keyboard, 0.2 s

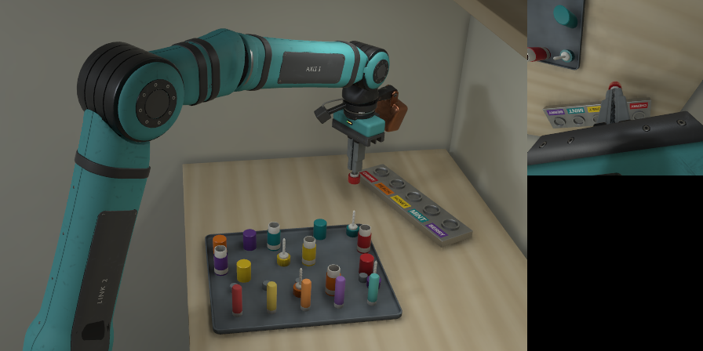R 194 723 1271, 0 100 -1, -57 0 82, 3. Camera 823, 0 51 86, 100 0 0

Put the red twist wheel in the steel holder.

> d29 f4 w39 x3
